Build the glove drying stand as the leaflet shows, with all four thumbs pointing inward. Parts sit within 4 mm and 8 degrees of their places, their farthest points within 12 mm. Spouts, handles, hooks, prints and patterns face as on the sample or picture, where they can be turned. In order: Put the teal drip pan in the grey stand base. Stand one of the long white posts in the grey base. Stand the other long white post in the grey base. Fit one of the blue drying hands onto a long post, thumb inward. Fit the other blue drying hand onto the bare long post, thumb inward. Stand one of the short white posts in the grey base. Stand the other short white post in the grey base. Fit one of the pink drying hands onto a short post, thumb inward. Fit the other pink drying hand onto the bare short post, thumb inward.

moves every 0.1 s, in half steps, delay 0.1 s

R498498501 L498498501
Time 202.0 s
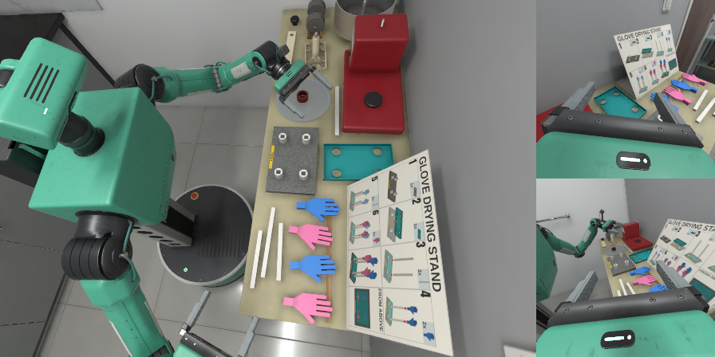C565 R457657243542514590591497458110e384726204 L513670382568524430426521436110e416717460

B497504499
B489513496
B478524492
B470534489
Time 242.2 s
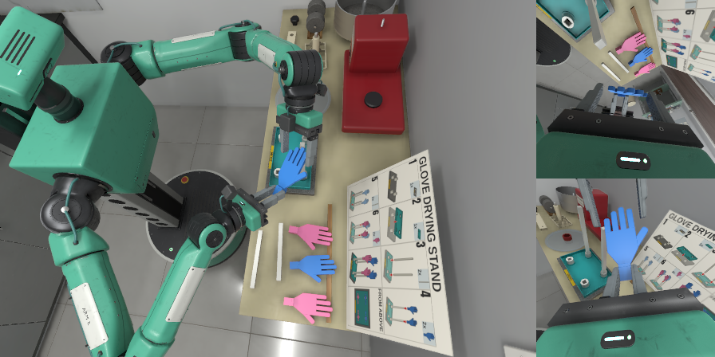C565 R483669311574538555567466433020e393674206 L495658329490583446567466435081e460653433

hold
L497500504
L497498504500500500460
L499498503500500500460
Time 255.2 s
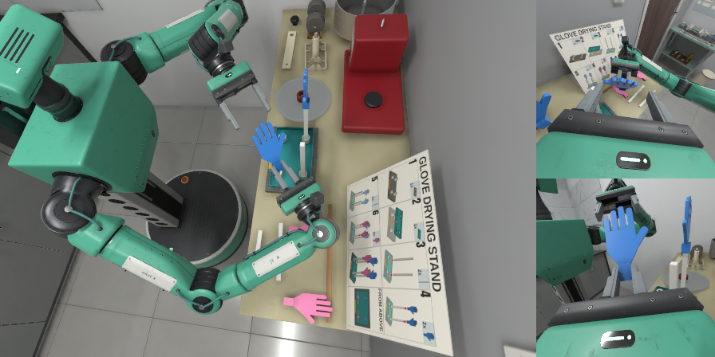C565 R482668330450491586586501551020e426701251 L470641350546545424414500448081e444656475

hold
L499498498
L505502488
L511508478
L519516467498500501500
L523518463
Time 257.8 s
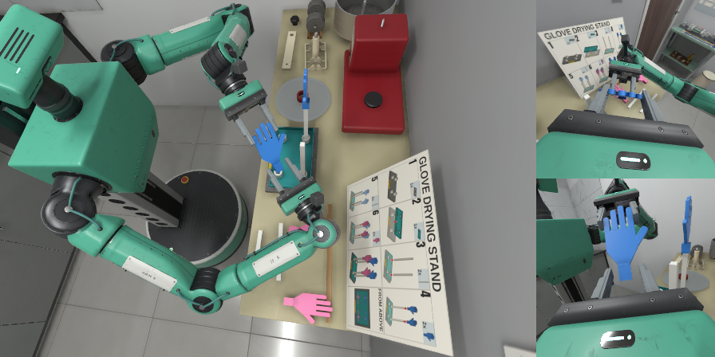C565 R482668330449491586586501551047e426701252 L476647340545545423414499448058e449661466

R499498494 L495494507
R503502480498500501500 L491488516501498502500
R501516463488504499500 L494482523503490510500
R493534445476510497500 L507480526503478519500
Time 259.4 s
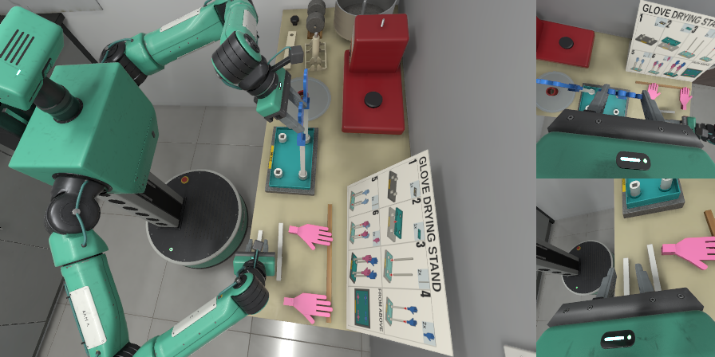C565 R461715284500575566600506493035e382685206 L500639346554584492487499401058e457629435

R482544476482512492500 L499502503
R489532492491506496500
R494520501
hold
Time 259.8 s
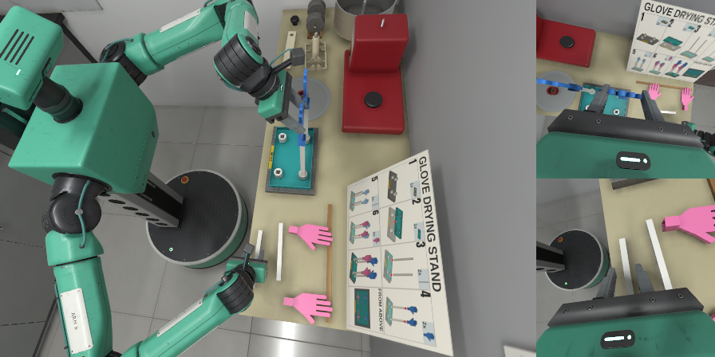C565 R458724280509582557599500485035e373681202 L500640346554584493488500401058e457629435

hold
hold
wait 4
R500498504 L498496505
hold
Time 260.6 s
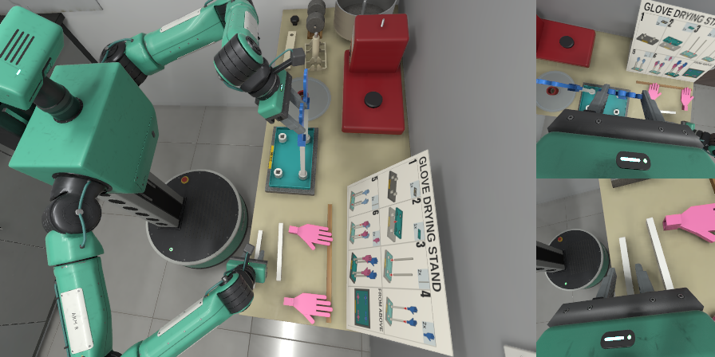C565 R458724280509582557599500485035e373682202 L500640346554584493487499401058e457629435

L497498504
hold
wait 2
L497502504
L499506503500498500500
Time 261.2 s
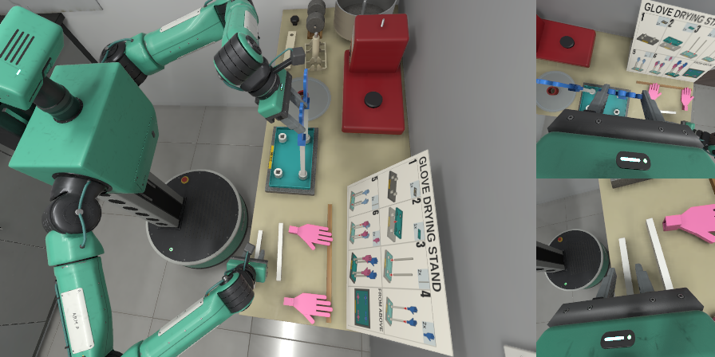C565 R458724280509582557599500485035e373682202 L500640346554584493487499401058e457629435

L499508503
L499508503
L497510504
L497510504
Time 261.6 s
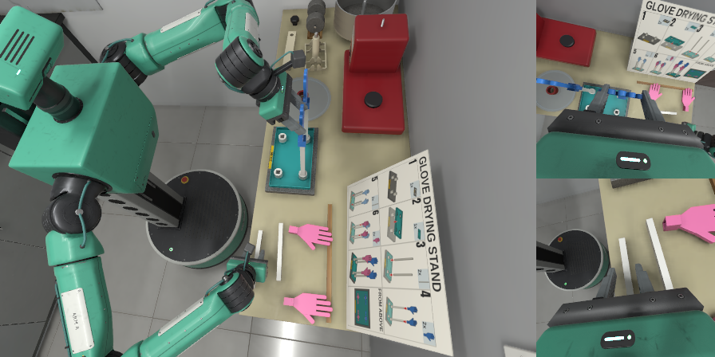C565 R458724280509582557599500485035e373682202 L501642346554584493488500401058e458630435

L496508502
L496508502
L496512502
L499514503
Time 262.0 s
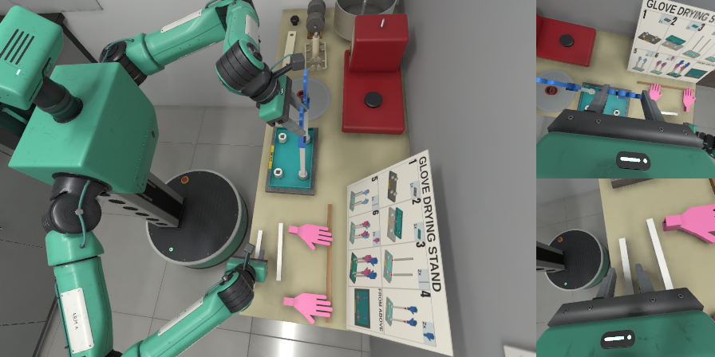C565 R458724280509582557599500485035e373682202 L500644346554584493488500401058e458631436

L499516503
L497520504
L497522504
L498520505
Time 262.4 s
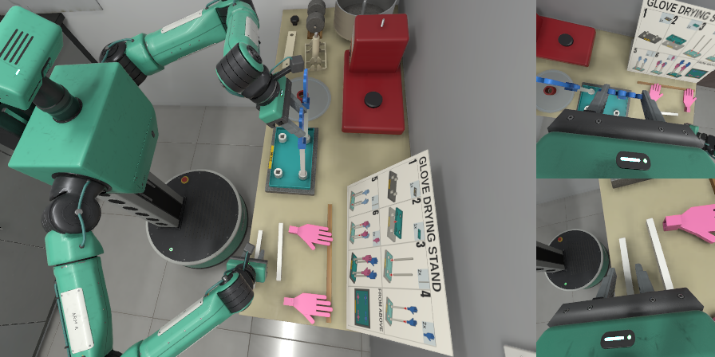C565 R458724280509582557599500485035e373682202 L500646347555583493488499401058e458633436

L500520504
L499520503
L499522503
L499522503
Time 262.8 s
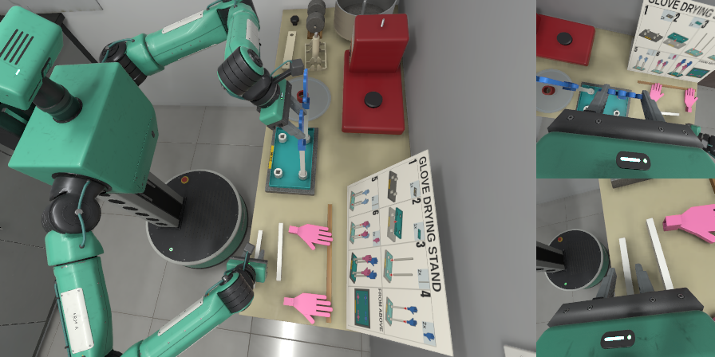C565 R458724280509582557599500485035e373682202 L500648347554584493488499401058e458634437

L499520503
L499500503500500500500
L501500502501500502500
hold
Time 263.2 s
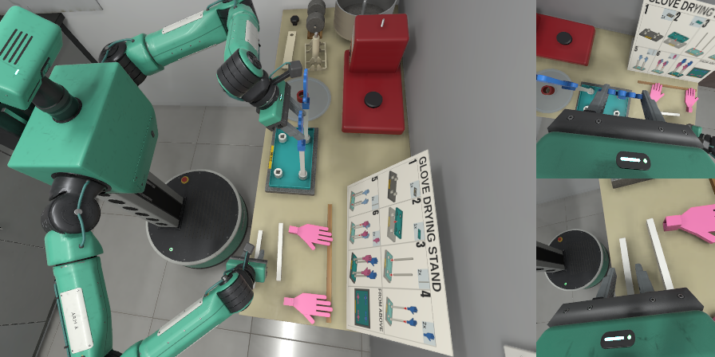C565 R458724280509582557599500485035e373682202 L500648347555583493488499401058e458634437

hold
hold
hold
R498508505 L499500503501502502523
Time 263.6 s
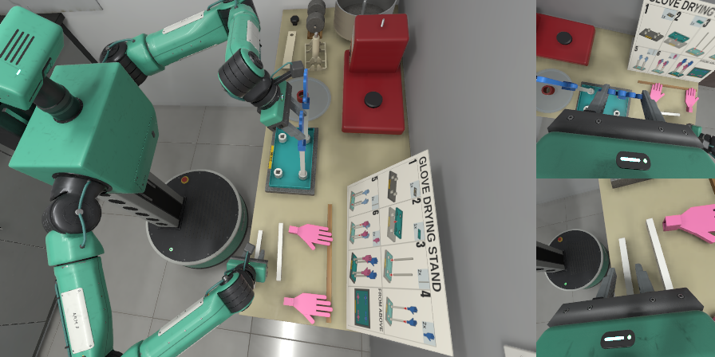C565 R458724280509582557599500485035e373682202 L500648347554584493488499401058e458634437

R498520508
R499526510
R499526510
R498520508
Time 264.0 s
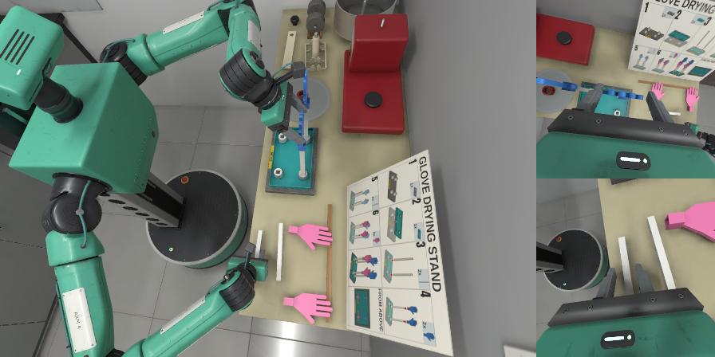C565 R458728281509582557599500485035e373683203 L501649347554584493487500401081e458634437

R497512504
R498506501
hold
hold
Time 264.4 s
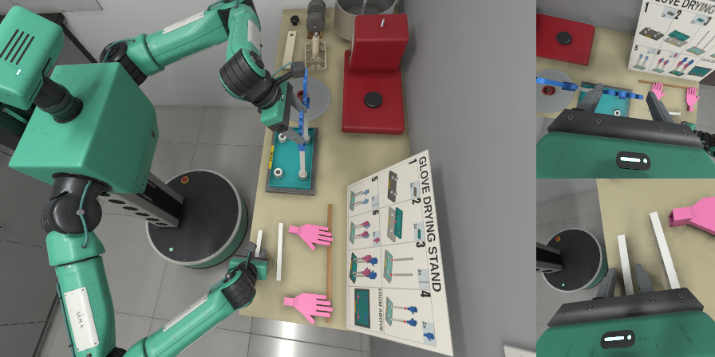C565 R458732282509582557599500485035e374685203 L500649347554584493487500401081e458634437

R498498501500500500464
hold
hold
hold
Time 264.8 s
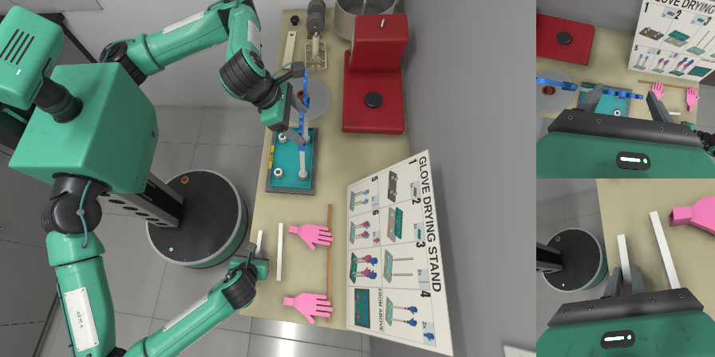C565 R458732282509582557599500485013e373685203 L500649347554584493487500401081e458634437

R499498503
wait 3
R497486504498502501500 L489488506498498501500
R499472507500508504500 L479476511495496503500
R502460520504522516500 L464472526484492513500e490482535
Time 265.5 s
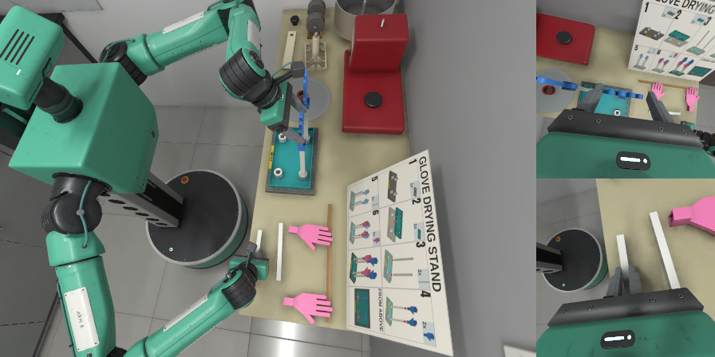C565 R458730282509582557599501483012e374684203 L499647347553584493488499401081e458633438

R504454537509536529500 L456476544472486524500e485490560
R507456551510548540500 L454488566463480533500e483518578
R514462559512556548500 L457504580461476542500
R514470560513562550500 L459514588463472545500
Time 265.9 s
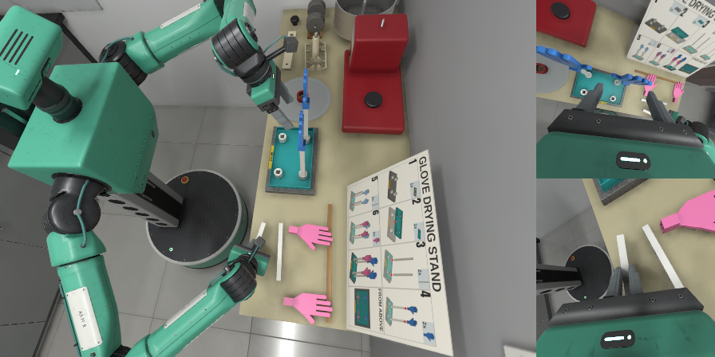C565 R460722289507580559590521461012e379685205 L491643355541589482499480402081e455633449

R514472560513562550500 L461516592466470546500
R513472561512560552500 L462516593467470545500
R514472563513560554500 L463514595470470546500
R515476562512560552500 L465516594473470547500
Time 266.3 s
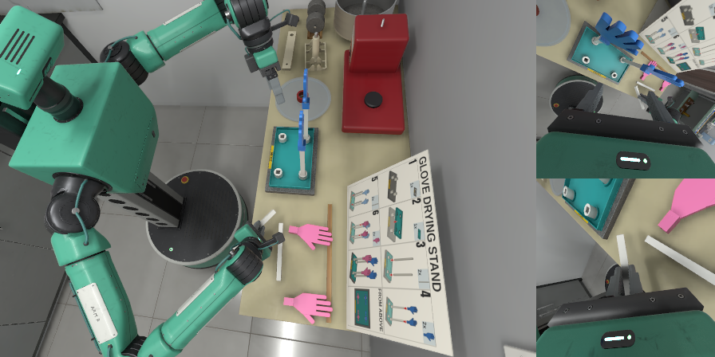C565 R463716302505576565550554432012e388689210 L483647374517592464530460413081e448645469

R517476561511560553500 L469514590477472546500
R517476561512560555500 L474512573482476539500
R516476559513558554500 L479508557488482532500
R516476559514558556500 L484504538492488523500
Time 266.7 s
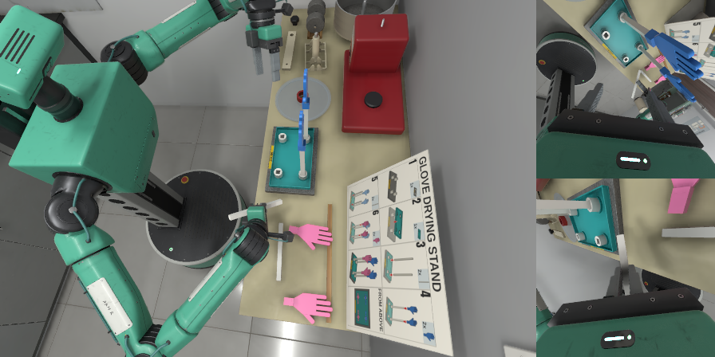C565 R467711315505572569492569428012e397692216 L477650393497586449559460430081e436653485

R516474559513558557500 L491502521496492514500
R517476561513556557500 L495500507
R519476560514556559500
R518476558514554559500 L497498499500500500500
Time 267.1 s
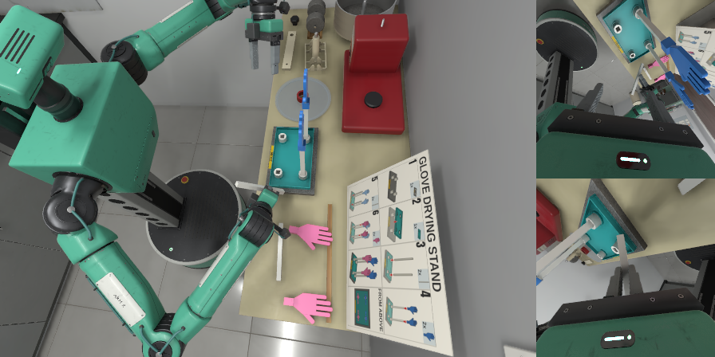C565 R471706329506567574437560451012e406695223 L475651398491583445568465436081e432655490

R517476557515554558500
R516480555514552556500
R514484551514548551500
R511490542512538543500
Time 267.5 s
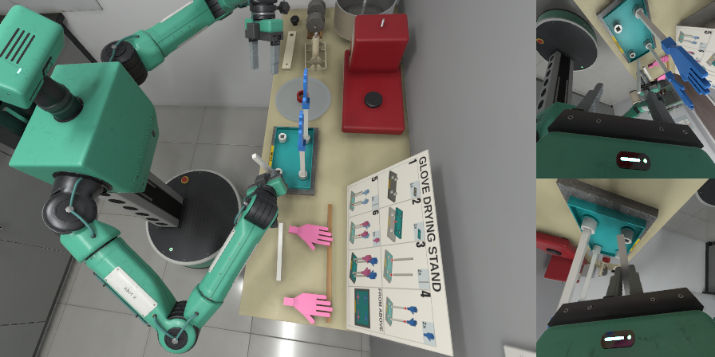C565 R476701343508561579403523492012e415697232 L475651398491583445568465436081e432655490

R508496532509530534500
R504504520505520522500
R501508511504512512500
R499506503503504505500
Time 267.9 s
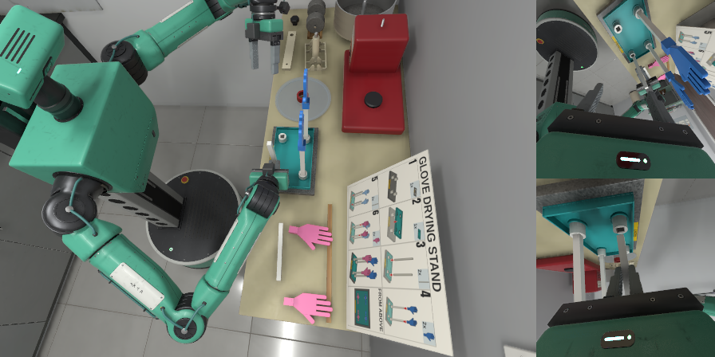C565 R478701349511558581401502512012e417698235 L475651399491583445568465436081e432655490

hold
R497500499500500500500
hold
R497498499
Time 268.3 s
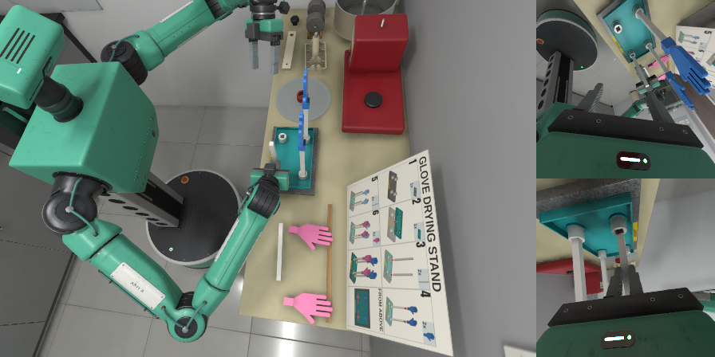C565 R478702349511558581401499514012e417699235 L475651398491583445568465436081e432655490

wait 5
R498498496 L498498496
hold
hold
hold
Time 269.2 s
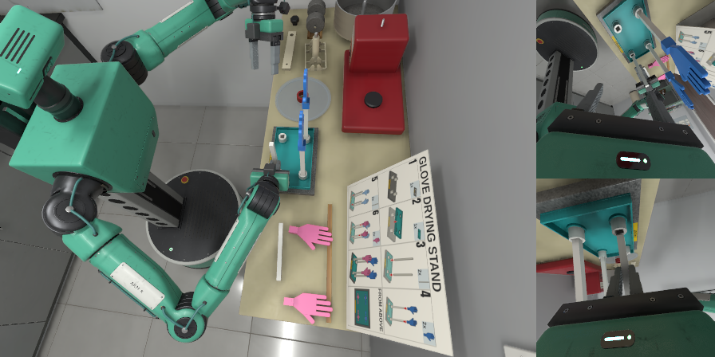C565 R478702349511558581401499514012e416699235 L475651398491583445568465436081e432655490

hold
R499502498
R499504498
R498506496
R498506496
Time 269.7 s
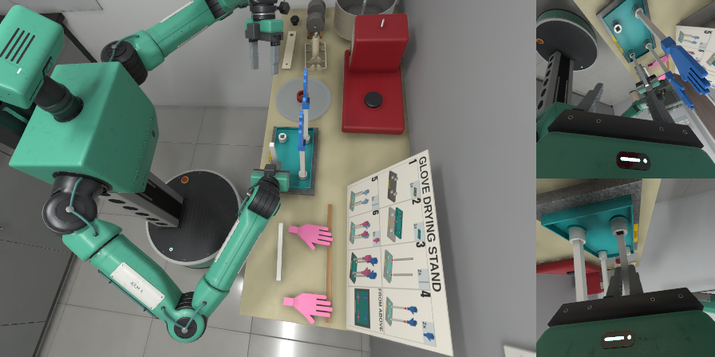C565 R478703349511558581401499514012e416699235 L475651398491583445568465436081e432655490

R497506499
R497508499
R497510499
R497510499
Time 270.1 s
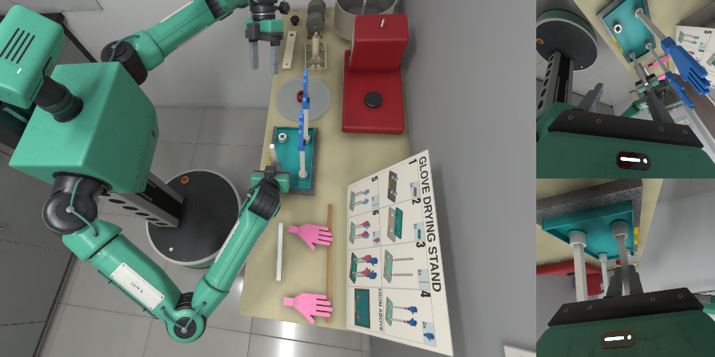C565 R478705348511557581401499514012e415700235 L475651398491583445568465436081e432655490

R497512499
R497518499 L499500498
R498522501
R498524501
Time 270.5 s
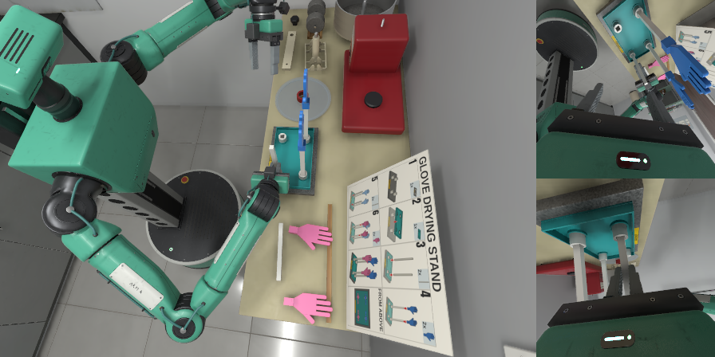C565 R478706348511556582401500514012e414701235 L475651398491583445568465436081e432655490

R498528501
R498530501
R500500500500500500500
R500500500496500502500
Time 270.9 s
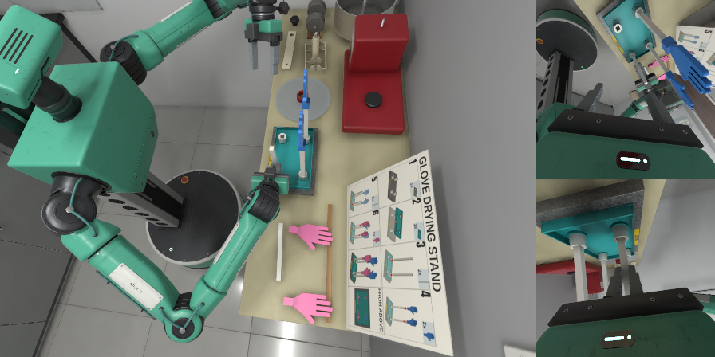C565 R478706348512555583401500514012e414702235 L475651398491583445568465436081e432656490

hold
hold
hold
hold
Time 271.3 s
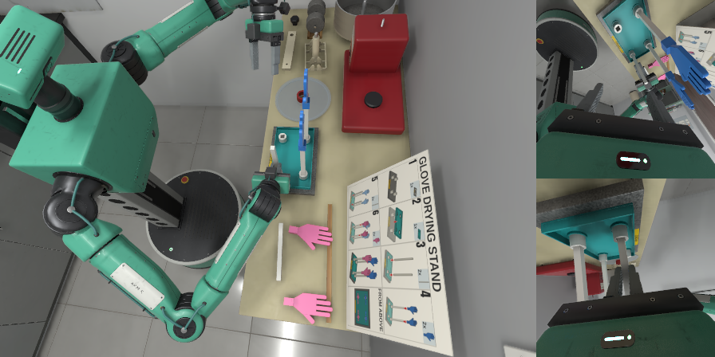C565 R478706348511556582401500514012e414701235 L475651398491583445568465436081e432655490

hold
R496502500496500502500
R496508500
R496512500
R497518499
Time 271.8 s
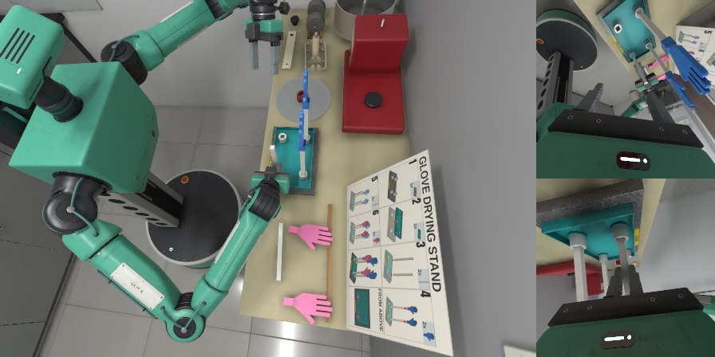C565 R478706348511557582401500514012e415701235 L475651398491583445568465436081e432655490

R497522499
R497526499
R498532501
R498536501
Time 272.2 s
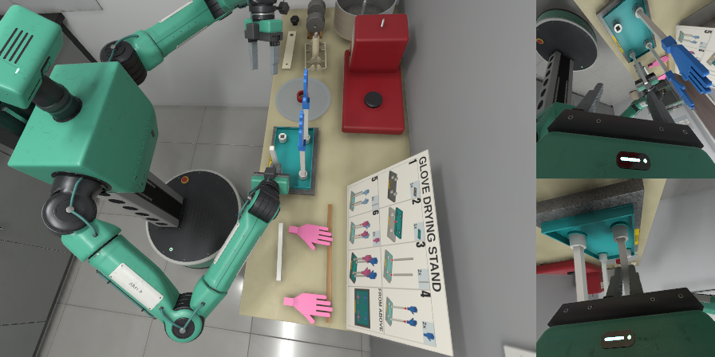C565 R478706348512555582401500514012e414701235 L475651398491583445568465436081e432655490

R498538501
R496538502
R496538502
R496538502
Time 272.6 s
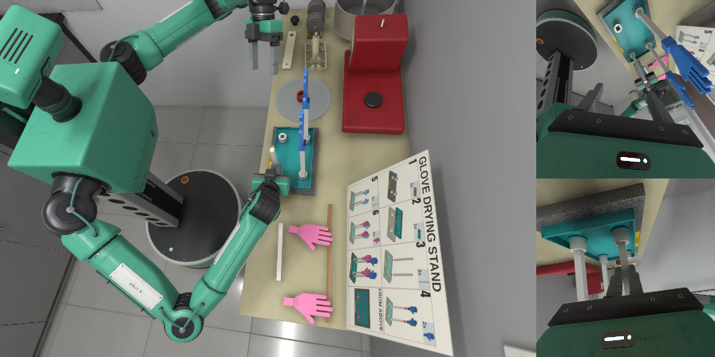C565 R478709348512555583401500514012e413703235 L475651398491583445568465436081e432656489

R496540502
R496540502
R496538502
R496538502
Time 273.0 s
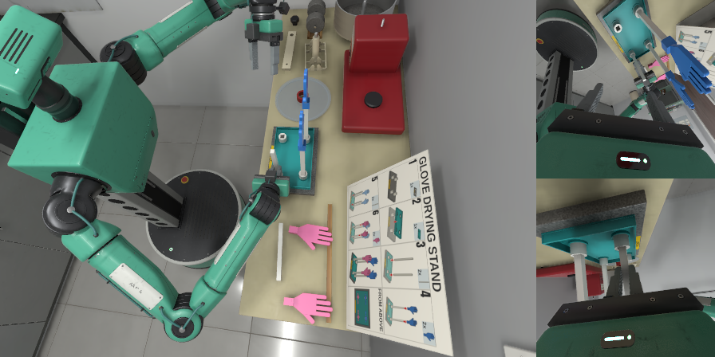C565 R478711348512555583401500514012e412703235 L475651398491583445568465436081e432655490

R496540502
R496542502
R496546502
R500496500500500500500
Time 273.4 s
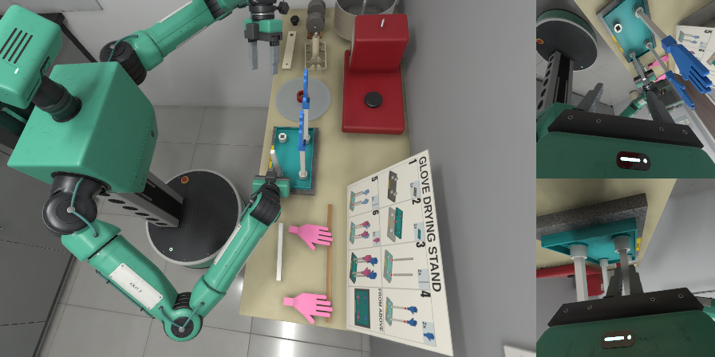C565 R478713348512554583401500514013e411705235 L475651398491583445568465436081e432655490

hold
R501492502
hold
hold
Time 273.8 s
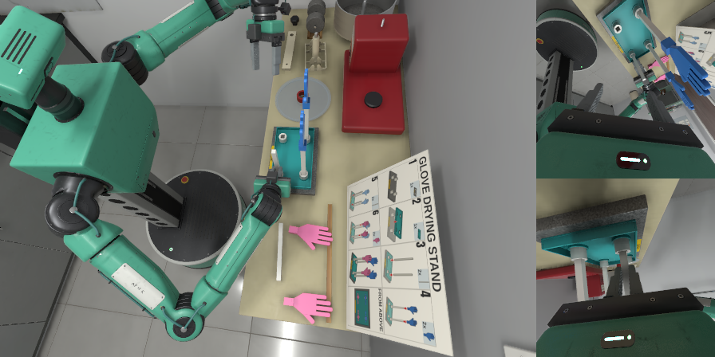C565 R479713348512555583401500514012e412704235 L476651398491583445568465436081e432656489

hold
hold
R497498499500500500500
hold
hold
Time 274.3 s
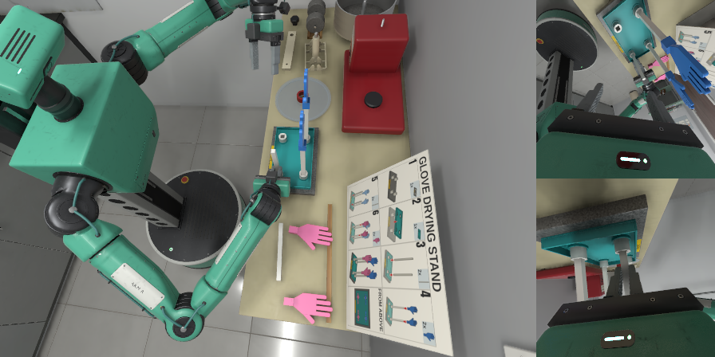C565 R478713348512555582401500514012e412704235 L475651398491583445568465436081e432655490

hold
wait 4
R497498499500500500524
hold
hold
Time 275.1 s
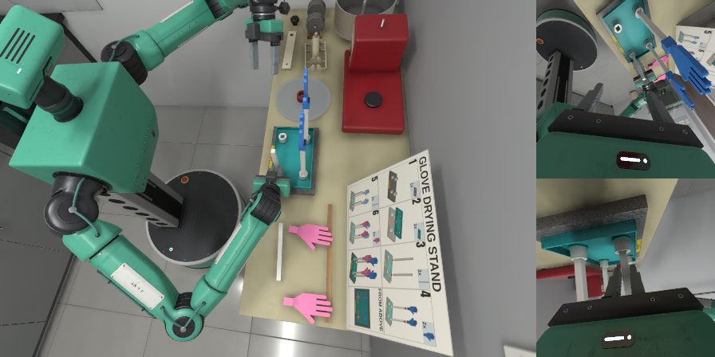C565 R478713348512555582401500514036e412704235 L475651398491583445568465436081e432655490

hold
R498498496
R498492488502500499500
R495484471
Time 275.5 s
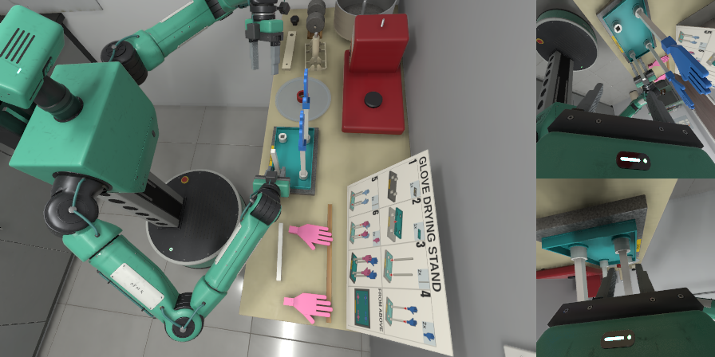C565 R478712348512555583401500514036e412704235 L475651398491583445568465436081e432655490

R495484441
R495490412498498501500
R495502389489496501500
R495514378479496502500
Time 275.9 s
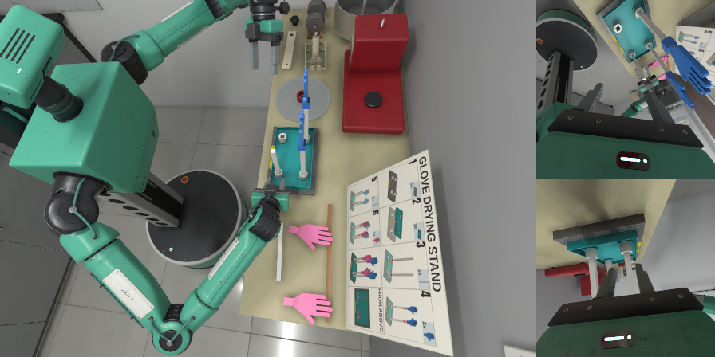C565 R478710333511556582401500513036e406701228 L475651398491583445568465436081e432655490

R497520372474496503500
R499524371472494504500
R500528377474494503500
R500530386477496503500
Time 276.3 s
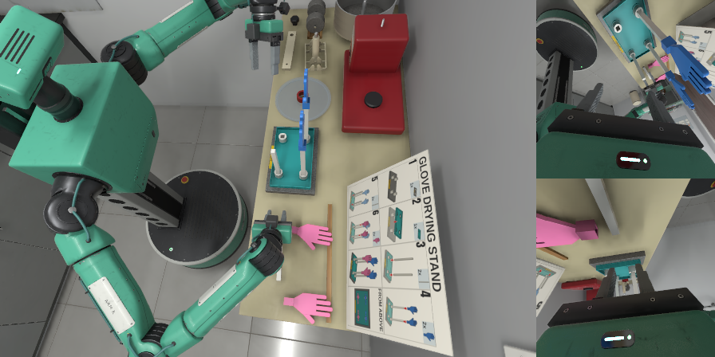C565 R477715306507571571400501510036e398692216 L475651398491583445568465436081e432655490

R500532407480498502500
R499530430483498502500
R498526458489500501500
R499518482494500501500
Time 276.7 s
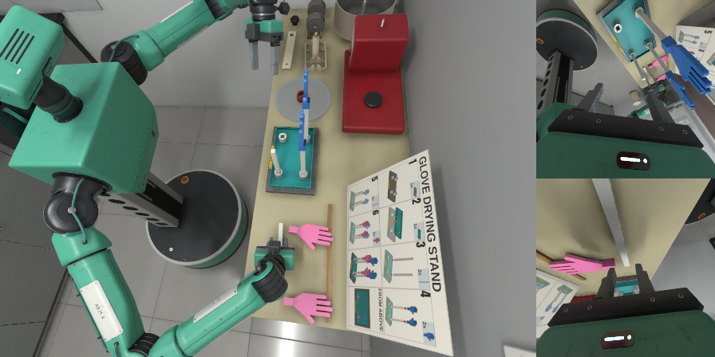C565 R477722287505580560400500508036e392687211 L475651398491583445568465436081e432655490

R499510494
R499502498
R498500501499500498500
hold
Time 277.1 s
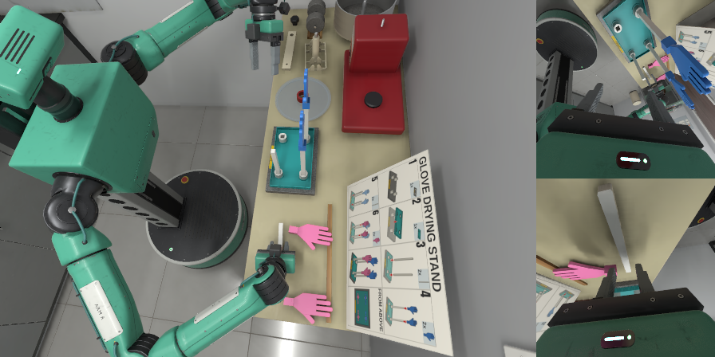C565 R478724286505580559400500508036e392687211 L475651398491583445568465436081e432655490

R498498501
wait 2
R497508504
R498520508
R499528510
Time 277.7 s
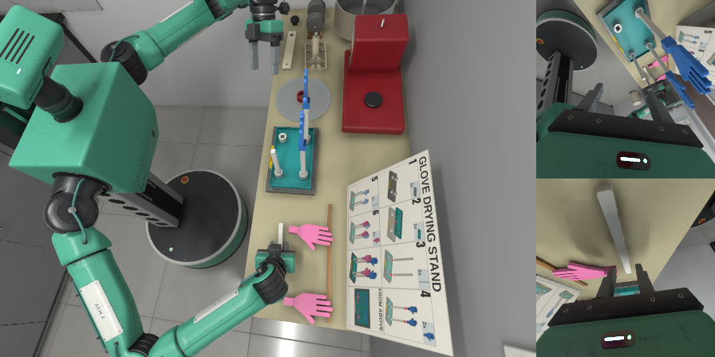C565 R478725286505581559400501508036e392687211 L475651398491583445568465436081e432655490

R500528509501500502500
R499522507
R497514504
R497508499
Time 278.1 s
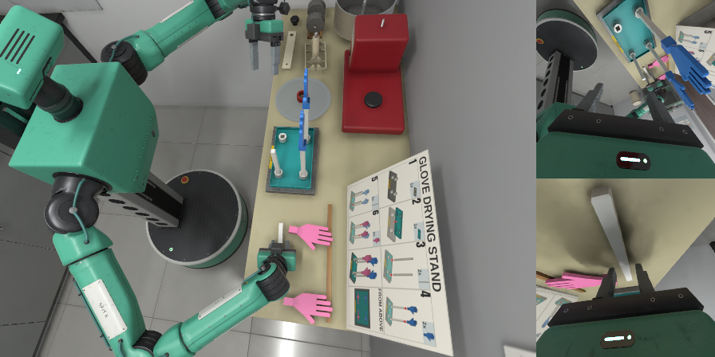C565 R478731288504580559400500508036e393690212 L475651398491583445568465436081e432655490

hold
hold
R498498501499500498464
hold
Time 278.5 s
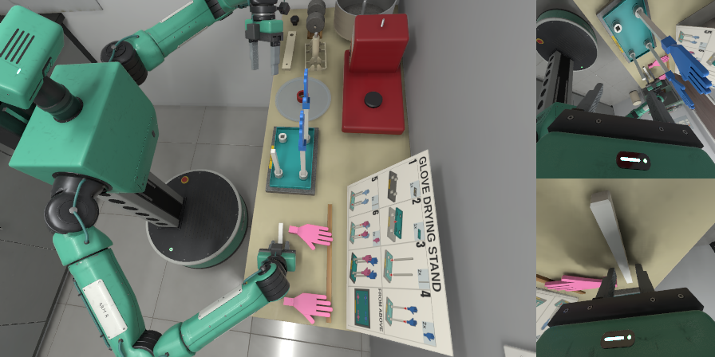C565 R478732288505580559400500508035e393690212 L475651398491583445568465436081e432655490

R498498501500500500500
hold
hold
hold
R496486502
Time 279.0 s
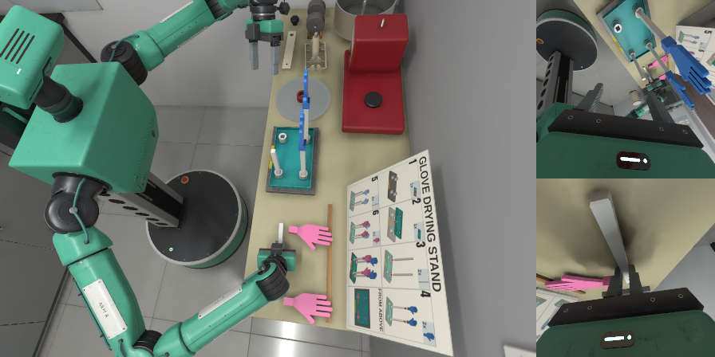C565 R478732288505580559400500508012e393690212 L475651398491583445568465436081e432655490

R493470508498498496500
R487448523494494489500
R480432538492488481500
R473422555487482473500
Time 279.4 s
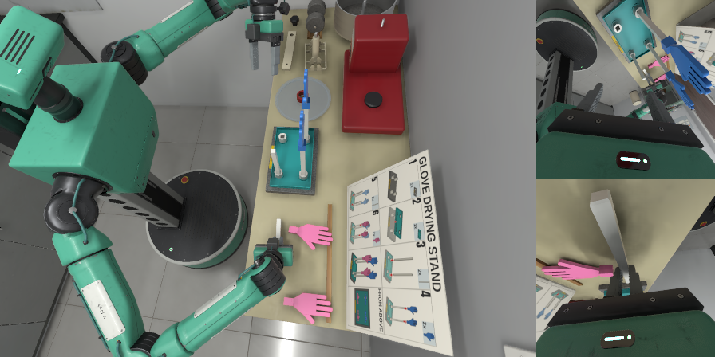C565 R476724291507582557400506505012e393688211 L475651398491583445568465436081e432655490

R467420570483478468500
R469422581480476463500
R471428584479474461500
R472436588476472460500
